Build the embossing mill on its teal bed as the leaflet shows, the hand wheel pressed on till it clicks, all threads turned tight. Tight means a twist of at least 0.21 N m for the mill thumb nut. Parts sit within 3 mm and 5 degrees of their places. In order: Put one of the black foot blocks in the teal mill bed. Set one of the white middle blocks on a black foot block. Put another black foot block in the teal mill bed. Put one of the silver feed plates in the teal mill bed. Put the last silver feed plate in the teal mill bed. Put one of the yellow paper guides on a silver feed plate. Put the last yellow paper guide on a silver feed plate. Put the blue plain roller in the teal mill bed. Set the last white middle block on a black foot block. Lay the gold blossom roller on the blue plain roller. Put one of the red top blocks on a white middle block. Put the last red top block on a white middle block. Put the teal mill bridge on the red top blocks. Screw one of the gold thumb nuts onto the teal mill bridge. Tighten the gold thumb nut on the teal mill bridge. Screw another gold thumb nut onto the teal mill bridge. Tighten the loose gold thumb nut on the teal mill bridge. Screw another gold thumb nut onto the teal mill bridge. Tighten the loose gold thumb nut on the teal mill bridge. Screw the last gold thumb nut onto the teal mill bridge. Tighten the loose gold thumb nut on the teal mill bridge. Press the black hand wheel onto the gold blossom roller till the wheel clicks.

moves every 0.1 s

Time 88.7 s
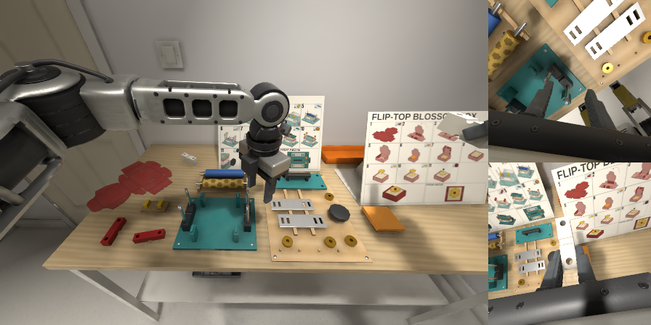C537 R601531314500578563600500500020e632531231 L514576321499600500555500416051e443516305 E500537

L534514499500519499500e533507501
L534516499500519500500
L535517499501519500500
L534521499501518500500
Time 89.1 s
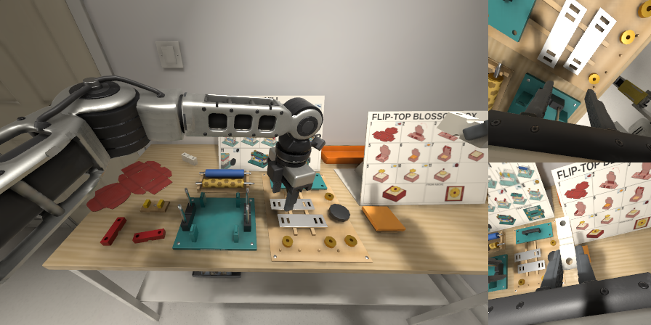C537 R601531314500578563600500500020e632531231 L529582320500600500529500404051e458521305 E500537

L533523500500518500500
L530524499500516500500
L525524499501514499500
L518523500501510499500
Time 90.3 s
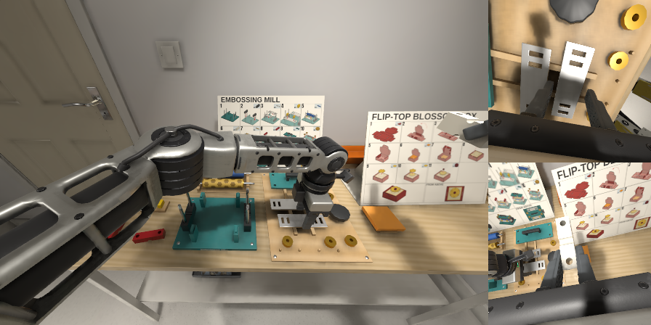C537 R601531314500578563600500500020e632531231 L545602320500600500499500400051e476535301 E500537

L500516499
L500509500
hold
hold
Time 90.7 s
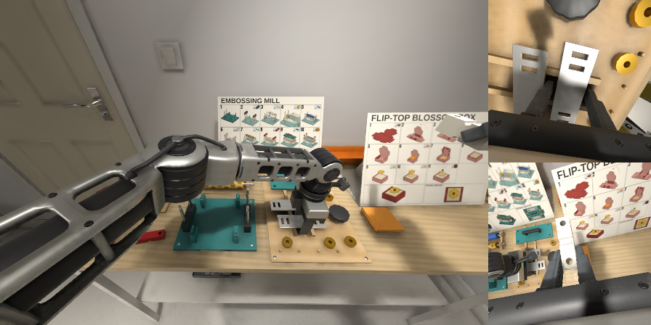C537 R601532314500578563600500500020e632532230 L544607320500600500499500400051e477537300 E500537

hold
L500499500500500500460
L500500500500500500460
L500500500500500500460
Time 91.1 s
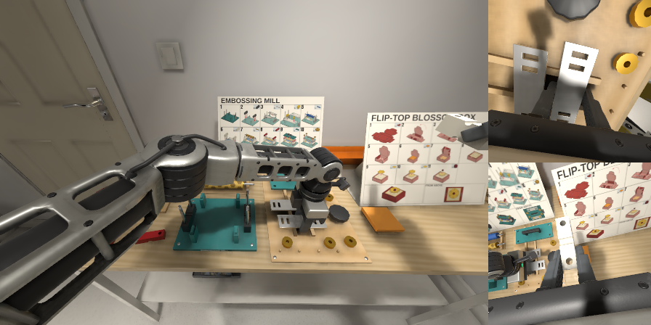C537 R601532314500578563600500500020e632532230 L544607320500600500499500400041e477537300 E500537

L500500500500500500490
L500500500500500500490
L500500500500500500490
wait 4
L500486499
L499472499
L495461499
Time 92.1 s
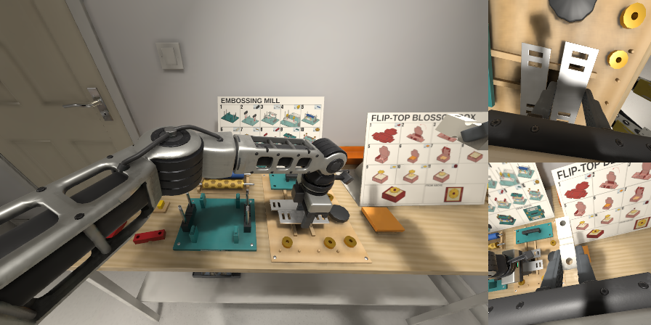C537 R601532314500578563600500500020e632532230 L544599320500600500499500400041e476534301 E500537

L489457498
L476459496e472473509
L465464492e461475510
L456471491500500500500e452478508
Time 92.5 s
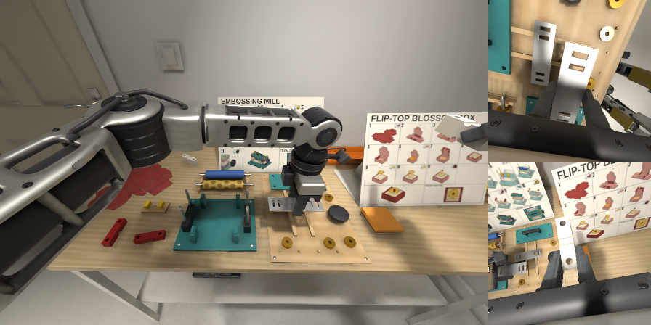C537 R601532314500578563600500500020e632532230 L533583318500600500498500400041e464524304 E500537

L453478490
L450484490
L449488489
L447492489e448493495
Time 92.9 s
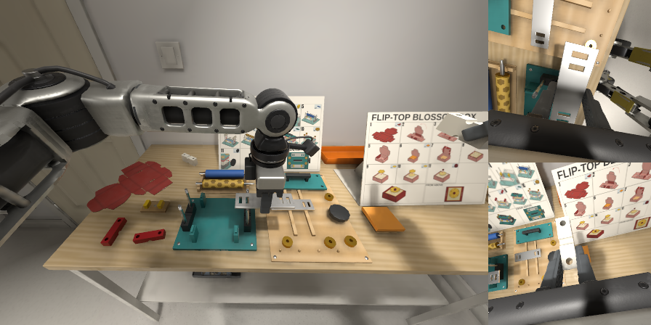C537 R601531314500578563600500500020e632531230 L511576313500600501498501400041e442518306 E500537

L447495489e447494491
L447500489e449499488
L450505490e450503485
L458514492
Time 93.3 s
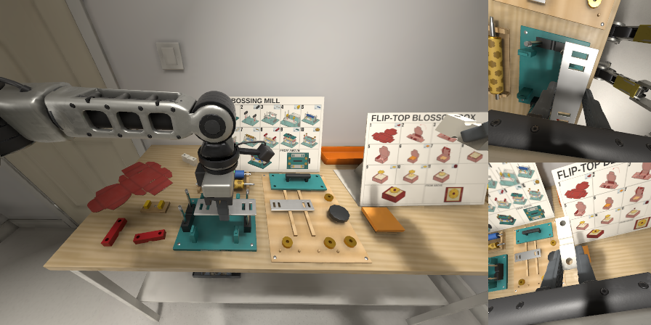C537 R601532314500578563600500500020e632531230 L489576309500600501499501400041e420517301 E500537

L468522494
L482528496
L494530499
L499527500
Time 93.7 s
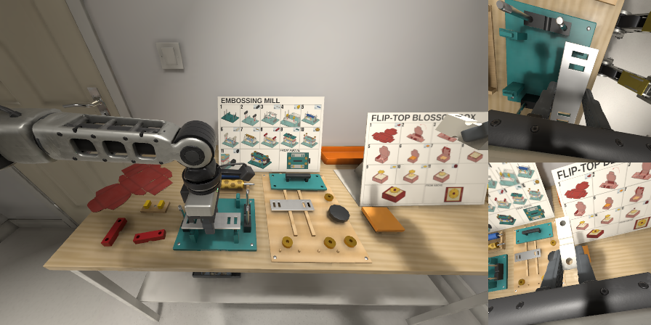C537 R601532314500578563600500500020e632531230 L483588308500600500498500400041e412523298 E500537

L500521500
L500513500
L500506500
hold
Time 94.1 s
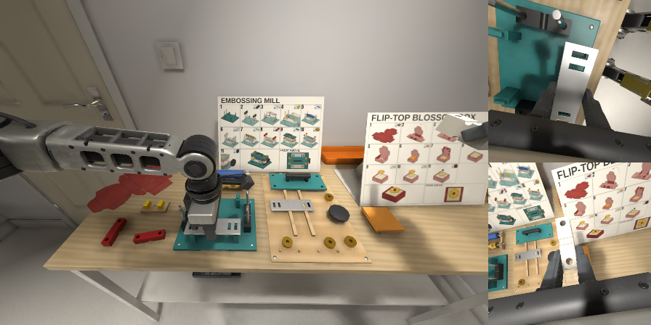C537 R601532314500578563600500500020e632531230 L483593308500600500498500400041e412527298 E500537

L500501500
hold
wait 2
L500501500
L500503500
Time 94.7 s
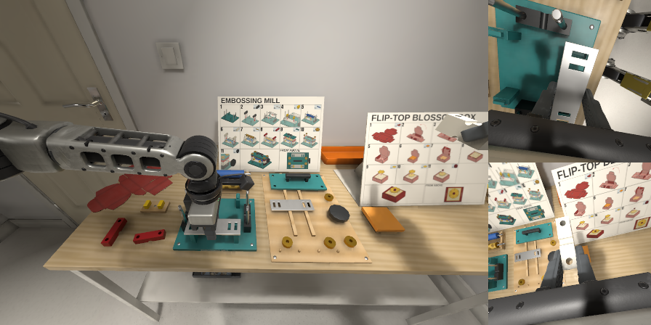C537 R601532314500578563600500500020e632531230 L483593308500600500499500400041e412527298 E500537

L500505500
L500505500500500499500
L500505500
L500504500
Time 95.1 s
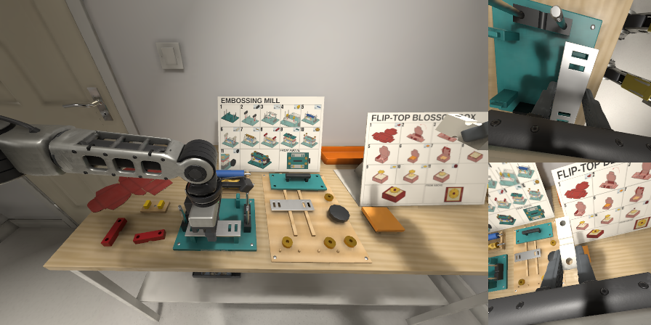C537 R601532314500578563600500500020e632531230 L483596308501600500498500400041e412528298 E500537

L500504500
L500505500
L500504500
hold
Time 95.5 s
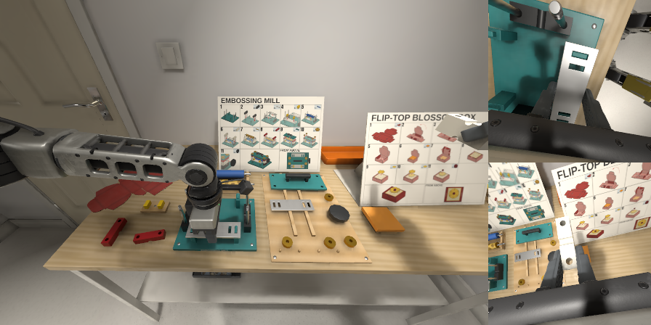C537 R601532314500578563600500500020e632531230 L483597308500600500499500400041e412529299 E500537

hold
L500501500500500500519
hold
hold
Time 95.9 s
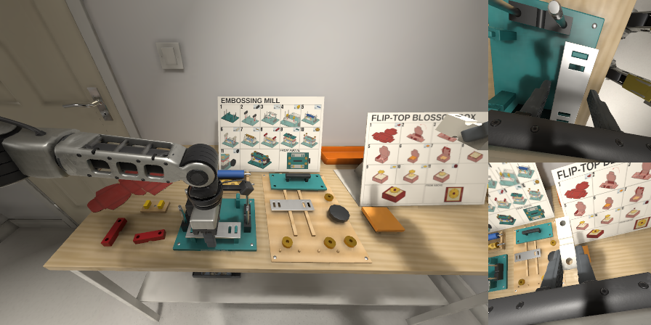C537 R601532314500578563600500500020e632531230 L483598308500600500499500400060e412529299 E500537

hold
hold
hold
L501486499e498489499
L501472500
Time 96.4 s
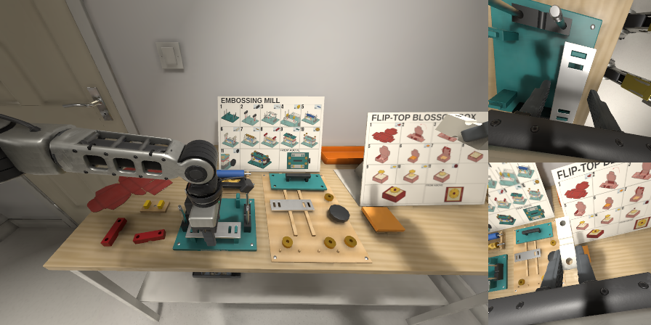C537 R601531314500578563600500500020e632531230 L483593308500600500499500400060e412527298 E500537

L506462503
L512461507
L526467514
L537477520
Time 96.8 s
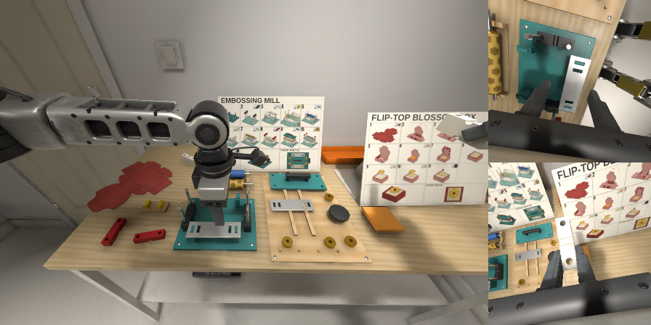C537 R601531314500578563600500500020e632531230 L491579312500600500498500400060e417520300 E500537

L544488523500499500500e544493514
L546496525e547497512
L546503525e550503510
L546508525e551507507
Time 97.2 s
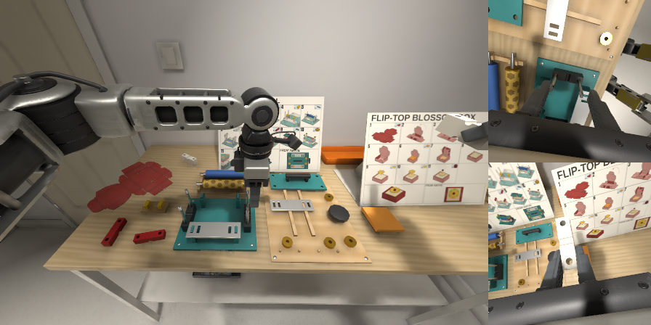C537 R601532314500578563600500500020e632532230 L511578323500600500499500400060e438519305 E500537

L545513525e550509503
L543518524
L539522521501499500500
L533526518
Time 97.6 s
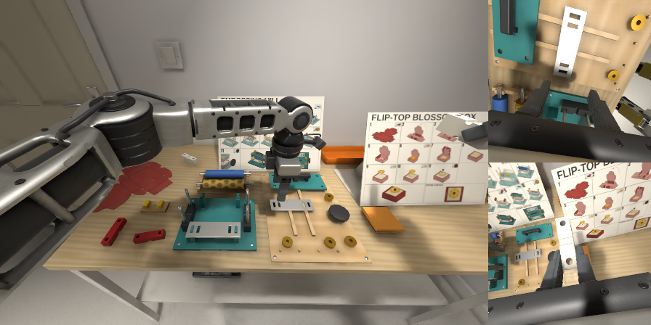C537 R601531314500578563600500500020e632531230 L529585332500600499500499400060e459524305 E500537

L523528513
L513529509
L506527505
L502523502
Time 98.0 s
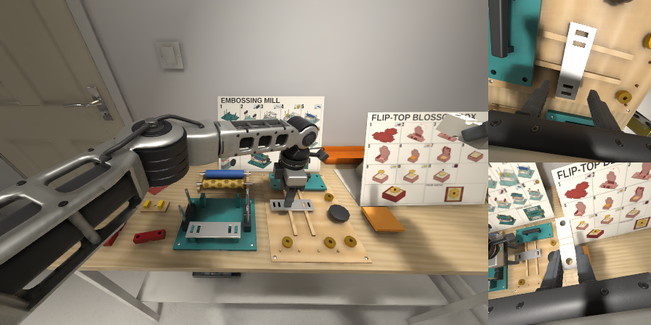C537 R601531314500578563600500500020e632531230 L534597335500600500500500400060e469532303 E500537

L500513500
L499505500
hold
hold
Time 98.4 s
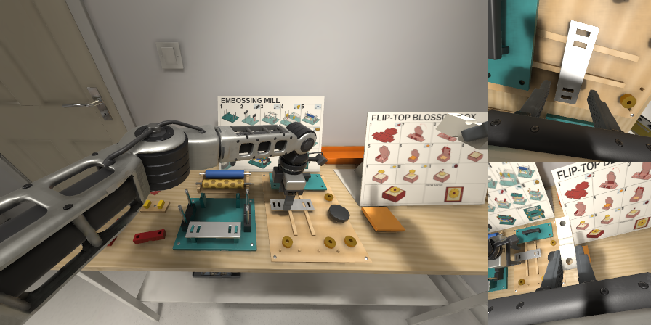C537 R601531314500578563600500500020e632531230 L534599335500600500500500400060e469534303 E500537

L500509500
L500517500
L500519500e505508499
L500516500e504505499
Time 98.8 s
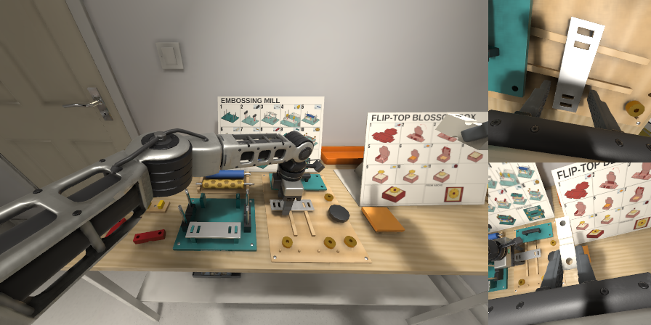C537 R601532314500578563600500500020e632532230 L534606335500600500500500400060e470537303 E500537

L500510500
hold
hold
hold
L500499500500500500460
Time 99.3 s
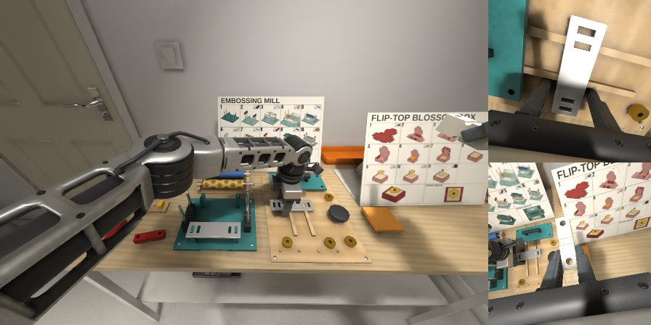C537 R601532314500578563600500500020e632531230 L534607335500600500500500400060e471538303 E500537

L500500500500500500460
L500500500500500500460
L500500500500500500490
L500500500500500500490
L500500500500500500490
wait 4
L500487500
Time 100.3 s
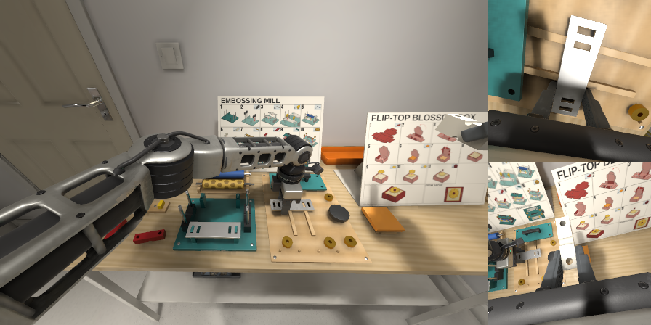C537 R601532314500578563600500500020e632531230 L534607335500600500500500400041e471538303 E500537

L499473500
L497461501
L494457500
L485456500
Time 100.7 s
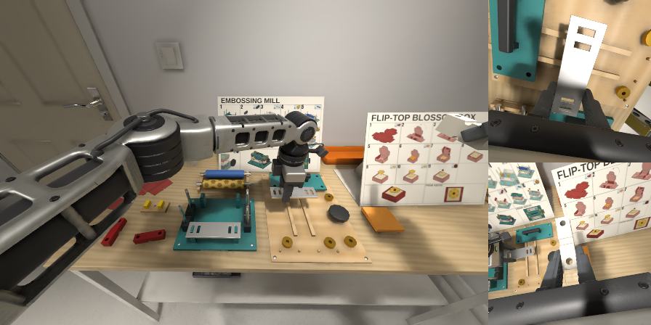C537 R601532314500578563600500500020e632531230 L532590335500600501500501400041e467530304 E500537

L474458500e470473505
L463466500499501500500
L456475500
L452484501
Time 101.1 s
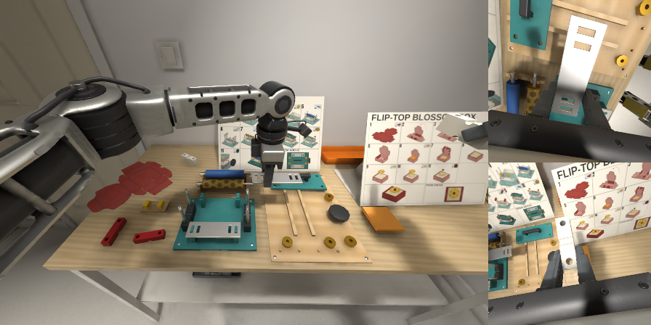C537 R601531314500578563600500500020e632531230 L515576335500600500499500400041e452521306 E500537

L449490501e451491498
L448496501
L448501501
L449506501
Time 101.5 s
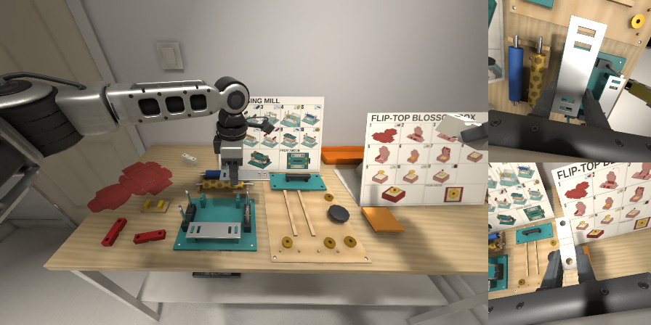C537 R601532314500578563600500500020e632532230 L493576336500600500499500400041e431519304 E500537

L451509500
L459514500500501500500
L468519501e474507490
L482524501
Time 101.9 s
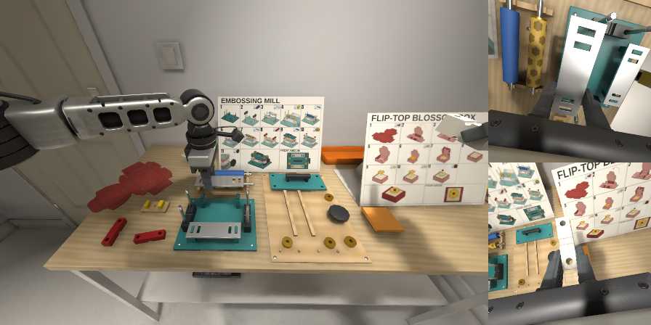C537 R601532314500578563600500500020e632532230 L477582336500600500498500400041e415523300 E500537

L494527500
L500525499
L501520500
L500512500
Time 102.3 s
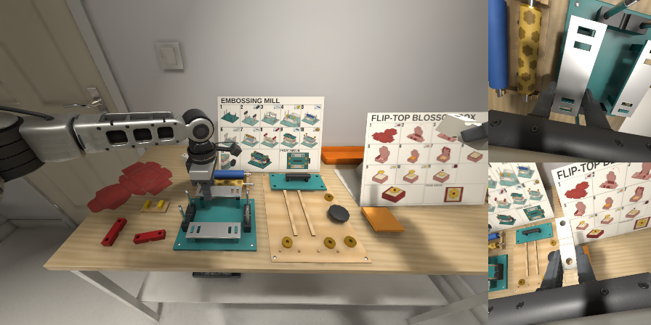C537 R601532314500578563600500500020e632532230 L477592336500600500498500400041e414528300 E500537

L500506500
L500502500
hold
hold
L500500500
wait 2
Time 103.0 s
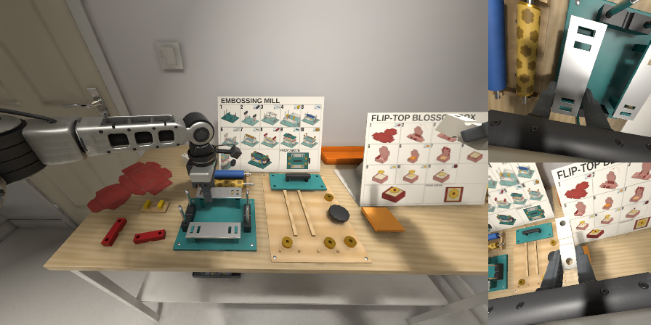C537 R601532314500578563600500500020e632532230 L477593336500600500498500400041e414529300 E500537

L500501500
L501503501500500501500
L501505501
L500505500
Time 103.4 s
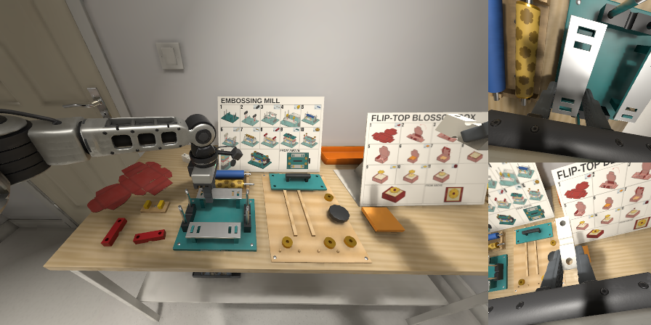C537 R601532314500578563600500500020e632532230 L477595336499600500498500400041e415529300 E500537

L499505500
L500505500
L500505500
L500505500
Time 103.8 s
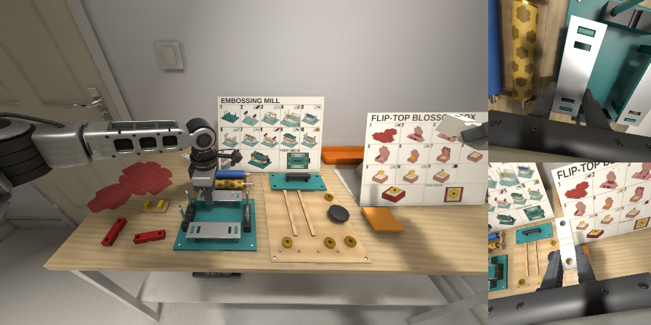C537 R601532314500578563600500500020e632532230 L477597336499600500498500400041e415530300 E500537

L500503500
hold
L500501500
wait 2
L500501500500499500512
hold
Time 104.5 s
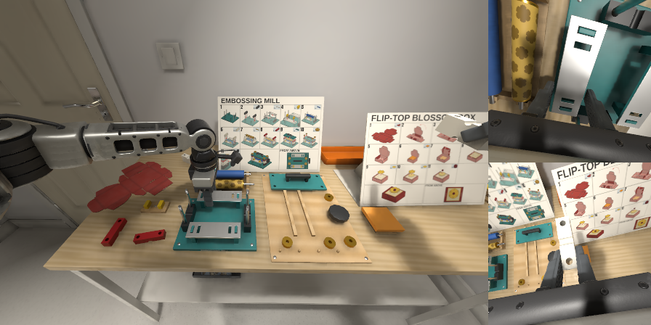C537 R601532314500578563600500500020e632532230 L477598336500600500499500400053e415531300 E500537

hold
hold
L500495500
L500486500
L500483500e499489499
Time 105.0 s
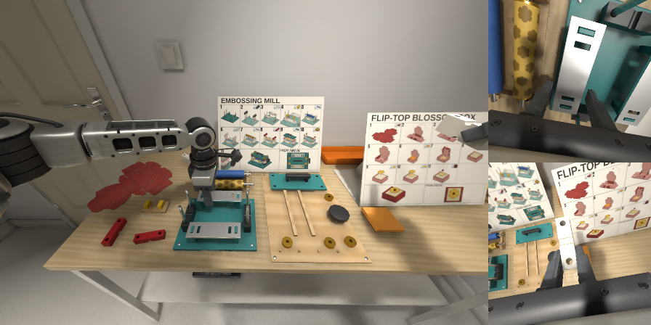C537 R601532314500578563600500500020e632532230 L477595336500600500499500400053e415530300 E500537

hold
hold
L500500500
hold
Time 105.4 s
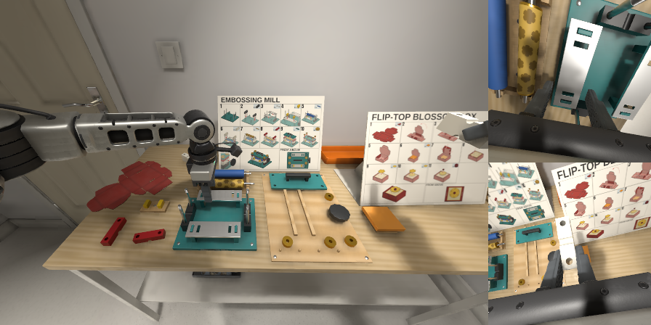C537 R601531314500578563600500500020e632531231 L477592336500600500499500400053e415527300 E500537

L500493500500500500477
L499480500
L495473500500495500500
L489475499500488500500
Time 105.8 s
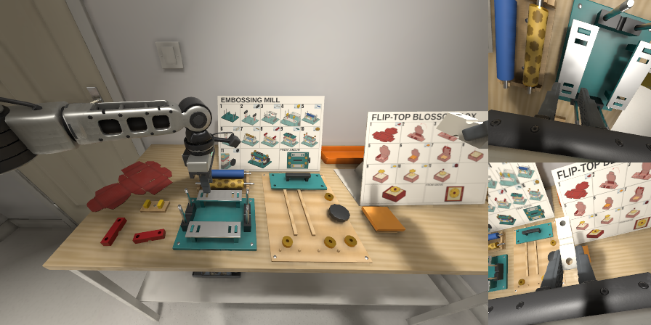C537 R601531314500578563600500500020e632531231 L475584336500600500504500400030e414524299 E500537

L485481499500483500500
L483486499499482500500
L483490500499482500500
L483492500500482500500e488493492
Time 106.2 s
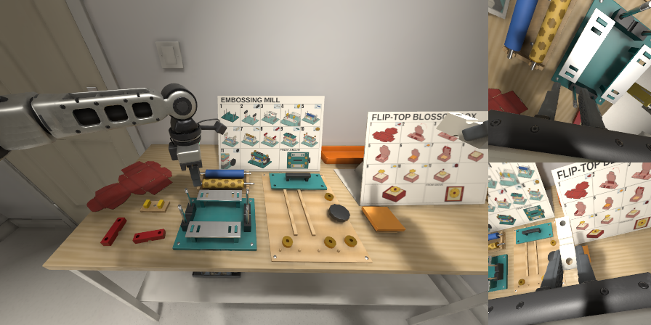C537 R601531314500578563600500500020e632531230 L468578336500600500531500405030e409521296 E500537

L483493499500482500500
L483495499500482500500
L483496500500482500500
L483497500500482500500
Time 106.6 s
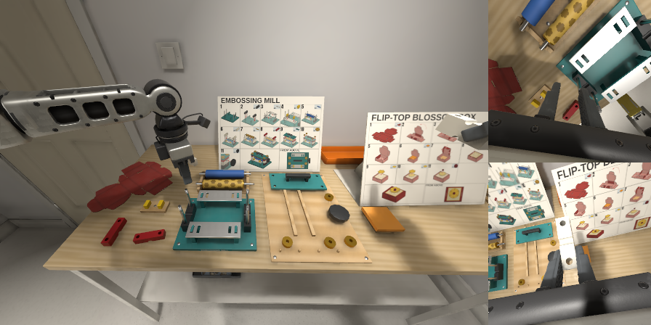C537 R601531314500578563600500500020e632531230 L461576336500600500555500417030e404520293 E500537

L484498499500482500500
L484499499500482500500
L483499500500482500500
L483500500500482500500
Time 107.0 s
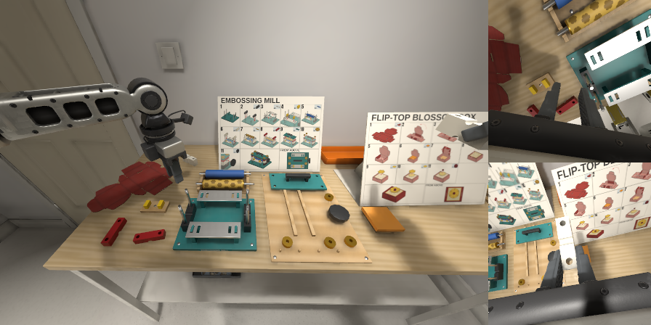C537 R601531314500578563600500500020e632531230 L454576336500600500576500435030e399520289 E500537

L483501499500482500500e490498491
L483503499500482500500e490499491
L483504500500482500500e491501492
L483506500500482500500e491503492
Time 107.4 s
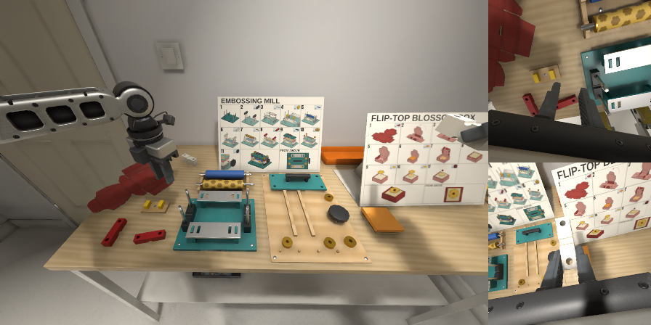C537 R601532314500578563600500500020e632532230 L446578336500600500591500458030e395521285 E500537

L483507499500483500500e491502491
L483509499500483500500
L484513500500482500500
L484519500500482500500
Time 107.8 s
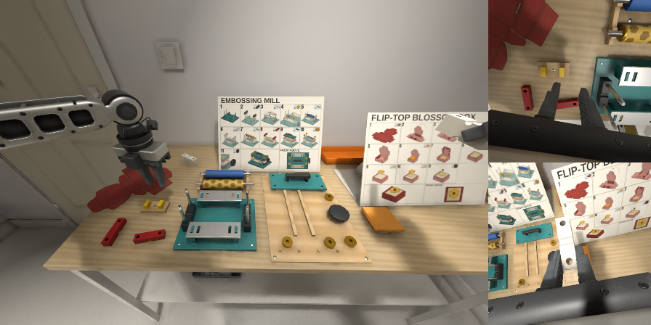C537 R601531314500578563600500500020e632531230 L439582335500600500599500483030e391522282 E500537

L486525500500485500500
L490529499500490500500
L494529500500494500500
L498525500
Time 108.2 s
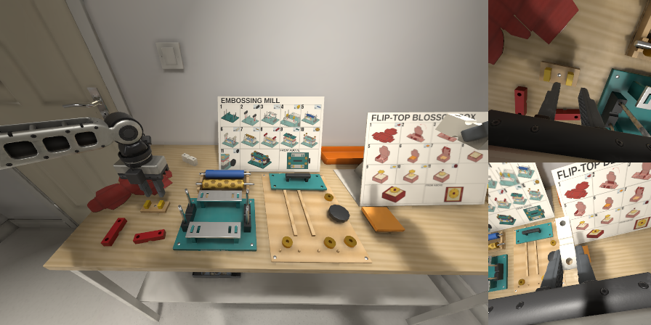C537 R601531314500578563600500500020e632531230 L435594335500600500600500497030e390527280 E500537

L500517500
hold
L500501500
L500500500
hold
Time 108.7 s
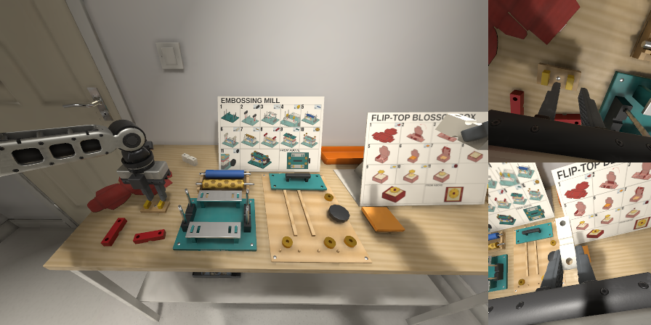C537 R601531314500578563600500500020e632531230 L435597335500600500600500497030e390529281 E500537

L500503500
L500509500500499500500
L500513501500498500500
L500515501500498500500e502502502
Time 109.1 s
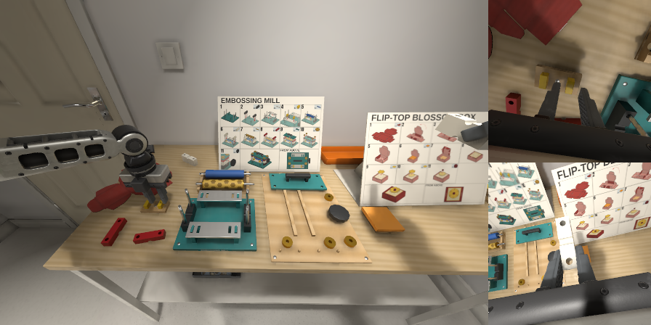C537 R601531314500578563600500500020e632531230 L435601335500600500600500498030e390530281 E500537

L500514500
L500512500
L500508500
hold
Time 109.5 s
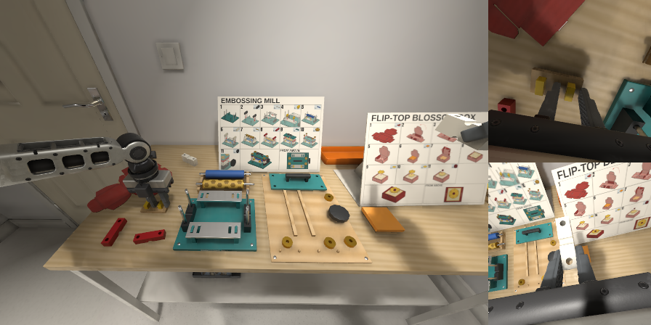C537 R601532314500578563600500500020e632532230 L435606335500600500600500499030e391531282 E500537

hold
L500500500
hold
L500500500500500500470
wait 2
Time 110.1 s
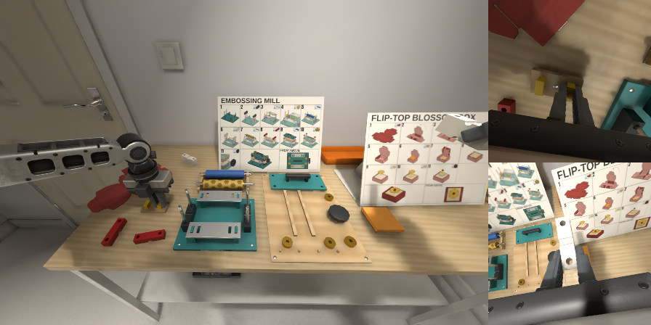C537 R601532314500578563600500500020e632532230 L435606335500600500600500499011e391532282 E500537

hold
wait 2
L500486500
L501471499
L506461496
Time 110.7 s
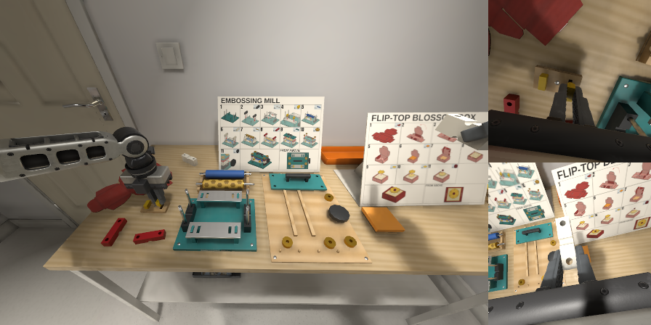C537 R601532314500578563600500500020e632532230 L436600335500600500600500499011e390529281 E500537

L513458491
L522459484e501481499
L530464478
L536471474
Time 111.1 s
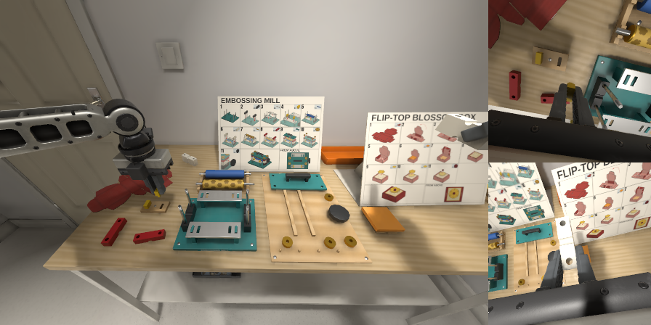C537 R601532314500578563600500500020e632531230 L444582329500600501600500499011e390522281 E500537

L540476472
L542483471
L542491470
L539502472e517493515
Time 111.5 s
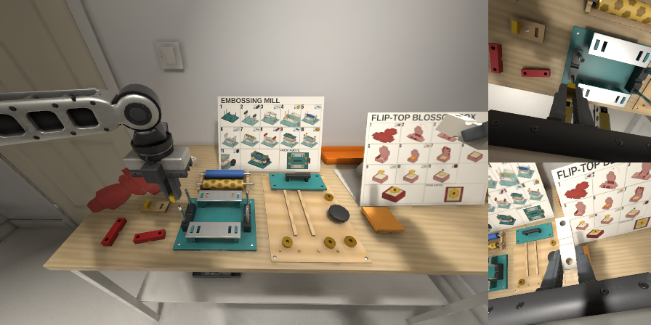C537 R601531314500578563600500500020e632531230 L462575316499600500600501499011e396518286 E500537

L534511476
L524521483
L514527490
L507525496
